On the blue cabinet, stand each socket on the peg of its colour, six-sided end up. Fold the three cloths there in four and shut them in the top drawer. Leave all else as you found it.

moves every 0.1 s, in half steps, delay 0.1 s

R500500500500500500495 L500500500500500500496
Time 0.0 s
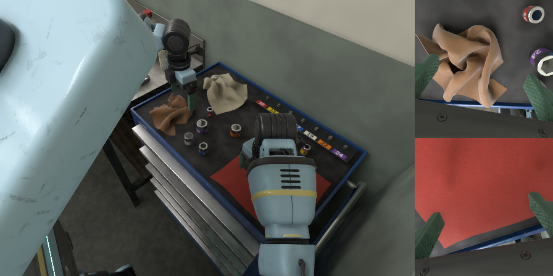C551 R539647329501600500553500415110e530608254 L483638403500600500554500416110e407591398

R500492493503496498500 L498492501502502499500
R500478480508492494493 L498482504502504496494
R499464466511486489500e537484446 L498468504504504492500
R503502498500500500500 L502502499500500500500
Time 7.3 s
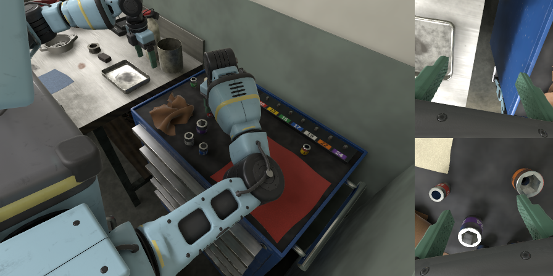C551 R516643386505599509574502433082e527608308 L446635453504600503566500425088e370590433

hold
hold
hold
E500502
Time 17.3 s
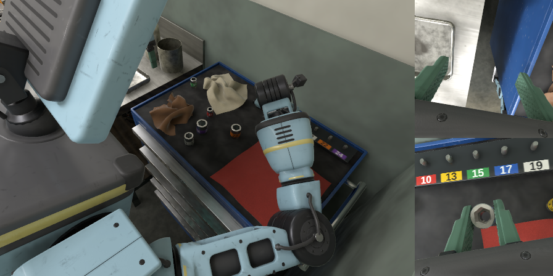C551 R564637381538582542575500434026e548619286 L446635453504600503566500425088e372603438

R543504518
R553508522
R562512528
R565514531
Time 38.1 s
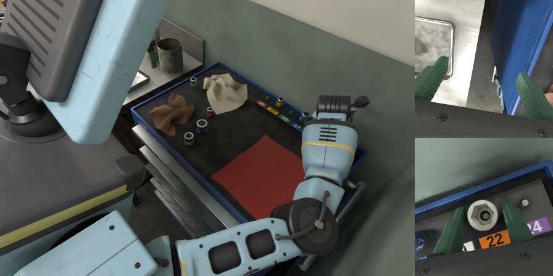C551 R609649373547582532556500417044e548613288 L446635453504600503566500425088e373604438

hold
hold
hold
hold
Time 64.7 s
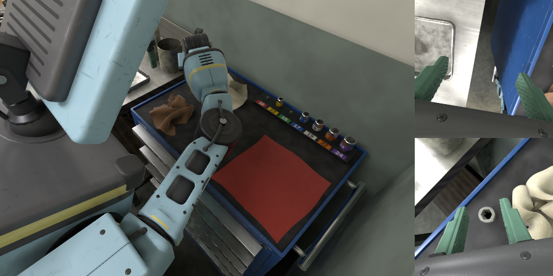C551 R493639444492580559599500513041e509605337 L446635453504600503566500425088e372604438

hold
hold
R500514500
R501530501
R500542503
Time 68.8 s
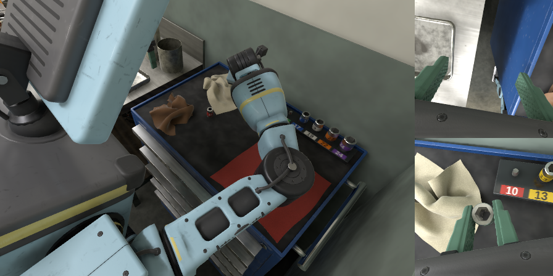C551 R546634410528580553588500453023e541603306 L446635453504600503566500425088e372604438

R578506458500522500500
R577504465500524500500
R575508469500524500500
R576510478500520500500
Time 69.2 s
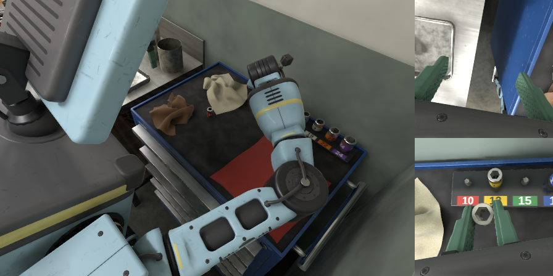C551 R563636401537580547579500439023e544604300 L446635453504600503566500425088e372604438

R577514485500518500500
R572520496500514500500
R563524509500508497500
R541522514500504497500
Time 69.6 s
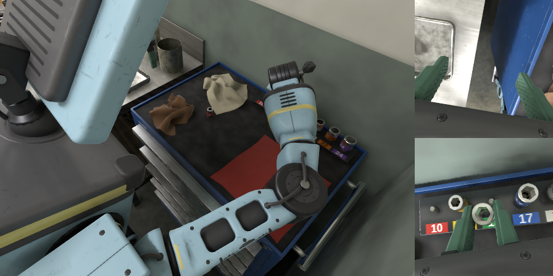C551 R579640400541580543572500431023e543606302 L446635453504600503566500425088e372604438

R520516514
R509510508
R504508504
hold
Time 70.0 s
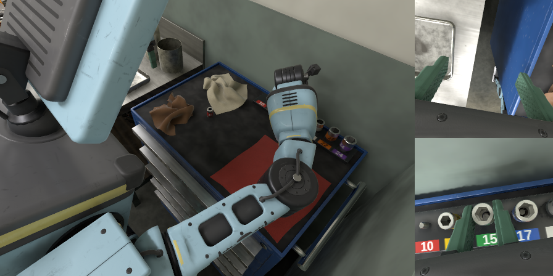C551 R583643402542580543572500430023e542607304 L446635453504600503566500425088e372604438

hold
hold
R499500501
R497502500e501494499
R496504502
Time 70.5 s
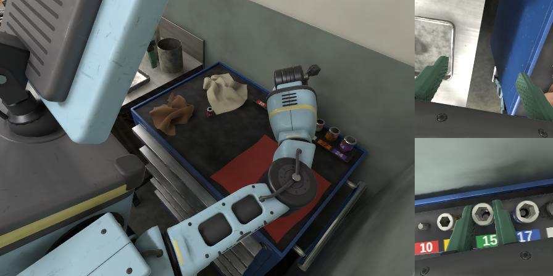C551 R582644402542580543572500430023e542607305 L446635453504600503566500425088e372604438

R497504500
R497510500
R500514500
R500516500
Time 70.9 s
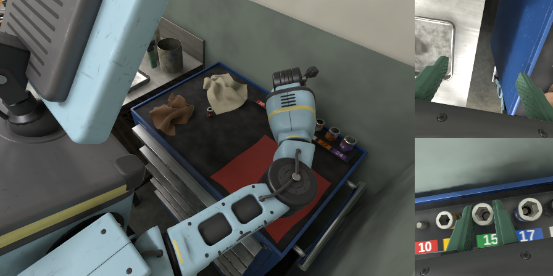C551 R582646402542580543572500430023e542608304 L446635453504600503566500425088e372604438

R500514500
R500512500
R500508500
hold
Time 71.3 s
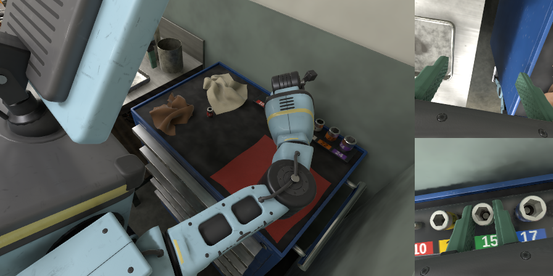C551 R582648402542580543572500430023e542609304 L446635453504600503566500425088e372604438

hold
R500502500501500501510
hold
hold
R500500500
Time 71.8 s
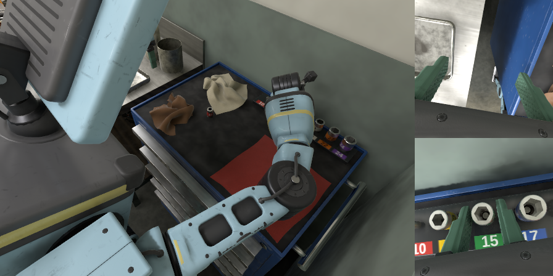C551 R582649402542580543572500430033e542609304 L446635453504600503566500425088e372604438

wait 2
R499496499 L507498493501502499500
R497494497 L518496484503504497494
R497490497 L529496475504504496500
R496486496 L537494466505506491493
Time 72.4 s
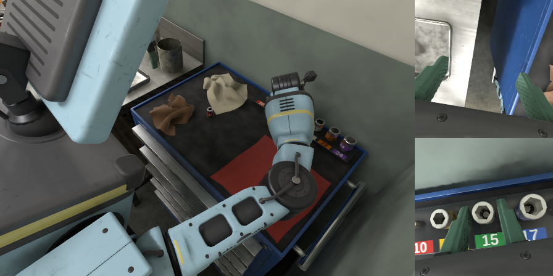C551 R581648402542580543572500430033e542609303 L449634451505600504565500424082e374604439

R494482495 L547494456507508490500
R493480493 L554494449508510488494
R493480493 L559496446508510488500e534496502
R493480493 L561498447508510488493
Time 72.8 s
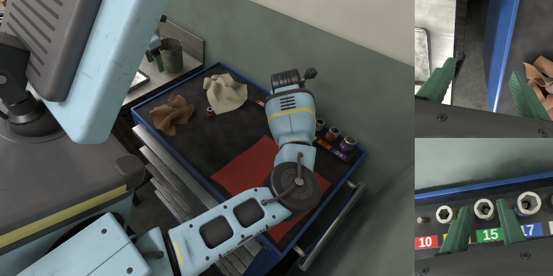C551 R580644401542580543572500430033e543607302 L460633441514599510560499420069e381604439

R491480492497500500500 L561498447509512487500
R491480492497500500504 L562498446509512487495
R489480495499500501500 L562498446509510487500
R489482498 L563500447508508486496
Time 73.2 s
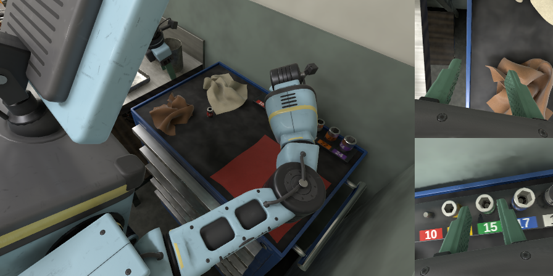C551 R578639399542580542572500430037e544605301 L473633429524596515553500415057e391604439

R486484498499500501500 L563504447507506484500e548500493
R484484499499500501504 L562506449508506486496
R484482499499500501500 L562508449508506486500
R483484501 L562512449507506484496
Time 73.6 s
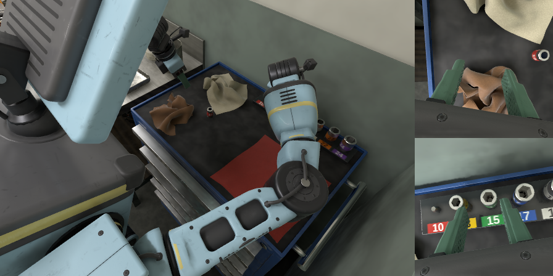C551 R575636399541581542572500430041e544603300 L486633419533592519549500413049e400604437

R482482502499500501500 L564516450508506483500
R482484502499500501503 L561516453508506486500
R484486502499500501500 L552514459507504487500
R487490502499500501500e497486503 L543512466505504489497e534506488
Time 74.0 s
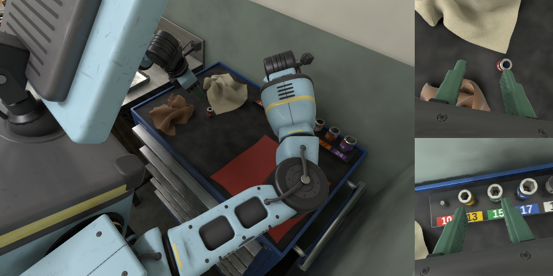C551 R571632399540582541572500430044e543601302 L501637407545586523545500411045e414608433

R489492500 L530510474504504493500
R492494500 L521506484503502494500
L511504491
R499500501
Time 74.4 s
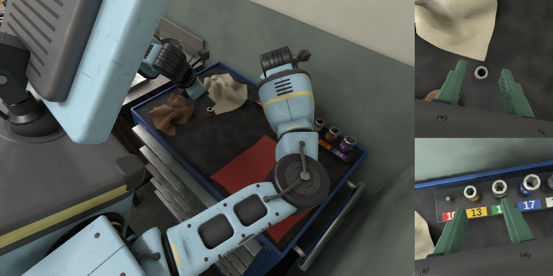C551 R569630399540582541572500430044e543600302 L507639402550583525543500410042e418609431

hold
hold
L500506500
L501512501
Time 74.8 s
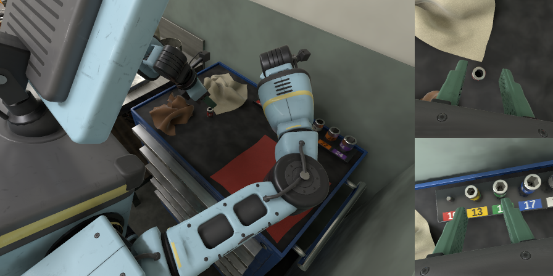C551 R569630399540582541572500430044e543600302 L507639402551583525543500410042e418609431

L500522503
L500528503
L499532501
L499530501
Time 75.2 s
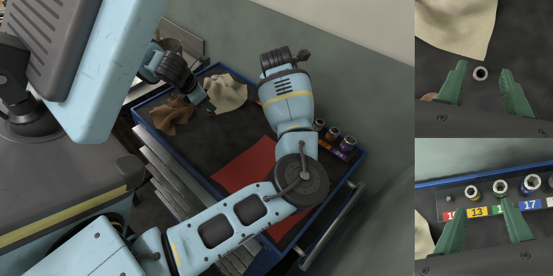C551 R569630399540582541572500430044e543600302 L507644402551583525543500410042e417612431

L500524500
L500516500
hold
hold
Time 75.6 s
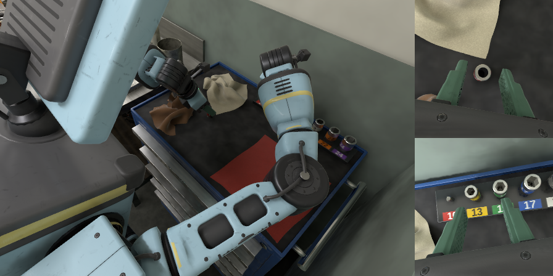C551 R569630399540582541572500430044e543600302 L507649402550583525543500410042e417615431

hold
L501502501
L501504501
L501506501
L503508503
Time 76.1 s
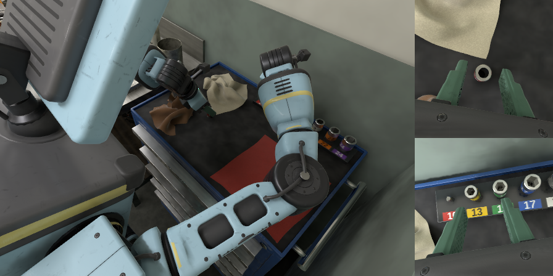C551 R569630399540582541572500430044e543600302 L508650403551583525543500410042e417615431

L503510503
L503508503
L501506501
L503506500
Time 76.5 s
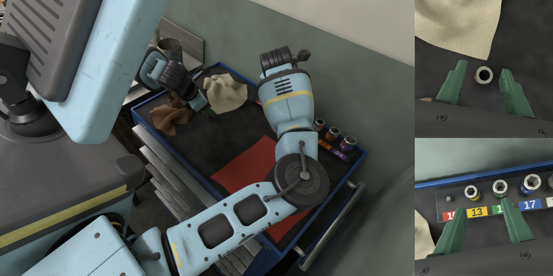C551 R569630399540582541572500430044e543600302 L508651403551583525543500410042e417616431

hold
hold
hold
L500500500500500500460
L500500500500500500460
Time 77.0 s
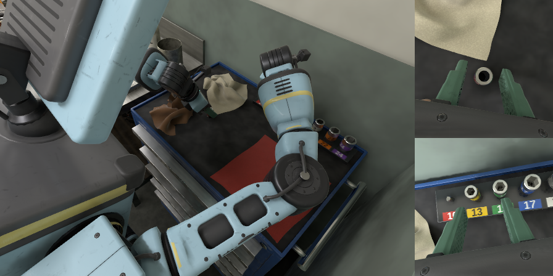C551 R569630399540582541572500430044e543600302 L508652403551583525543500410038e417617431

L500500500500500500462
hold
hold
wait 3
R497496500503500503500 L500488500
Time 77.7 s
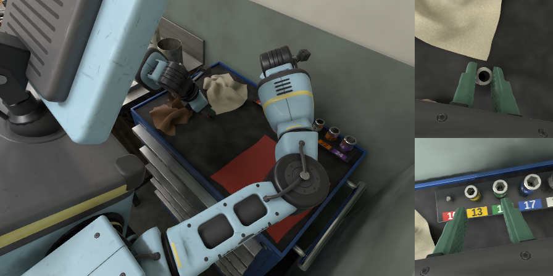C551 R569630399540582541572500430044e543600302 L508652403551583525543500410019e417617431

R494494503506500505500 L500476500e500480503
R490490505509500508500 L499460499
R486486506510500512500 L499450499499500499500
R483482506515500517500 L501446499491500495500
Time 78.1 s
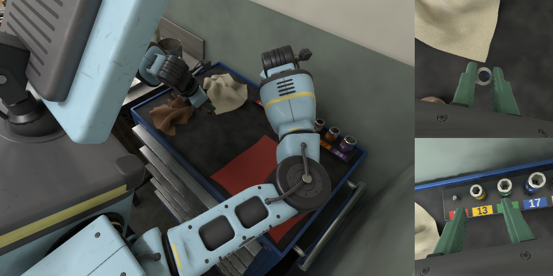C551 R567629400536582545571507430044e543600301 L508645403551583524543500410019e417613431

R482478508517502516500 L503446500484498488500
R479476508519502518500 L504448498478496485500
R478476509520500519500 L504448498475496485500
R478476509519500521500 L506448500475496482500
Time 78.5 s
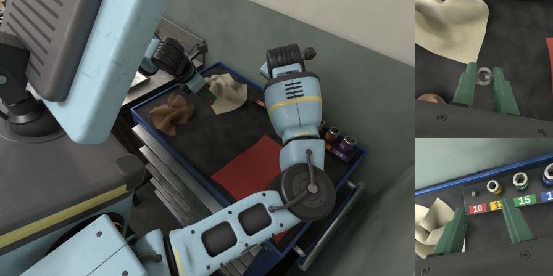C551 R562623402524579557568528432044e545602297 L509632403559580513545482412019e414611433

R478476509519500521500 L507450501475494482500e479496508
R478474509520500519500 L507450501475496482500
R479474508520500519500 L509448503475496482500
R479476508519500521500 L510452504474496484500
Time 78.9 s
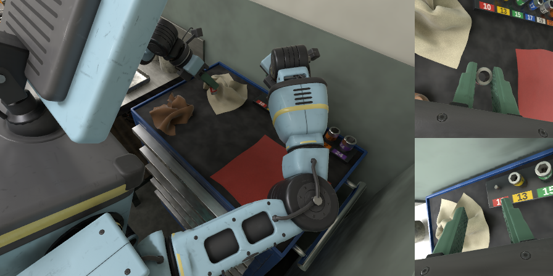C551 R558618404514573567563546437044e546604295 L510622403568574502544462418019e411610434

R480474509520502519500 L510452504474496484500
R480474509520502519500 L510456507475496482500
R479474508520500519497 L512456508475496482500
R478474509520500519500e504510490 L510456510475496482500
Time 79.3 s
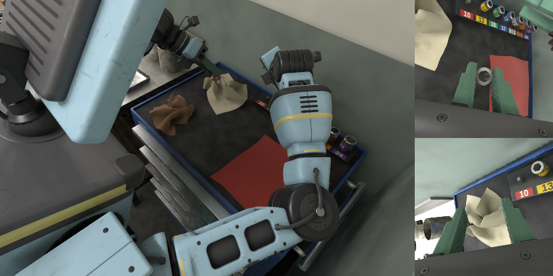C551 R554612406504563577554564445044e547607293 L513612404576564491540442429019e408612435

R480474509519500521500 L510458510477496484500
R480472506518500519500 L513460512477496484500
R480472506520500519500 L514462511475496482500
R479472508520500519500 L515464514474494484500
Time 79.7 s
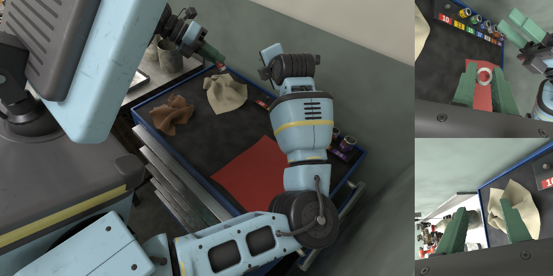C551 R549606408495549587542580457041e548611290 L516602407585549483533424445019e407615435

R479472508520502519500 L513466515474496484500e494512500
R479472508520502519500 L515468517475496482500
R480472506520500519500 L515470519475494482500
R482472508520500519500 L516472518475496482500
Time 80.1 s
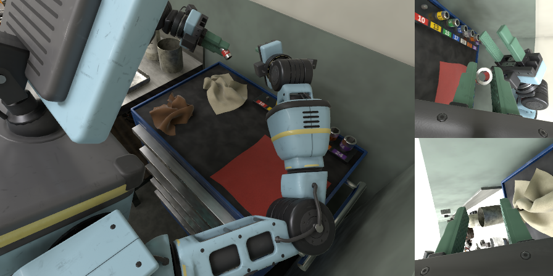C551 R544599409490534593529591470041e547616290 L519595411591534478524411462019e406619434

R482472508519500521500 L518474519475496482500
R480472506519500521500 L518476522475496482500
R482472505520500519500 L516478524475496482500
R482472505519502518500 L518482522475496482500
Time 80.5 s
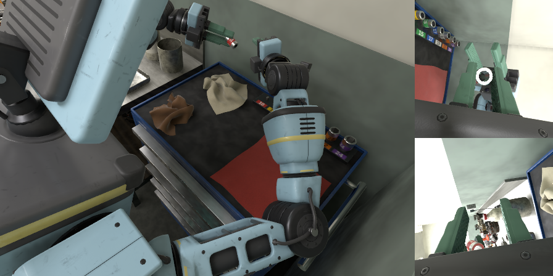C551 R540593411486518597515598484041e546621290 L523589415595518476513403480019e408624433

R483474506519502518500e496516502 L518486522477496484500
R485474505517500516500 L515488522480496486500
R489482503513500512500 L513492518483496489500
R490486502510500510500 L509496514488496492500
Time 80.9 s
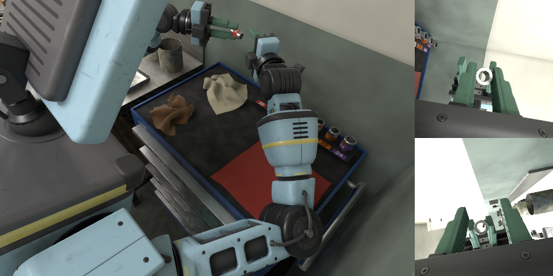C551 R537588412485504599503600497041e545624291 L526587420597504477503400496019e410629430

R493490502507500507500 L506498508491498495500
L503498506
L501500501499500499500
hold
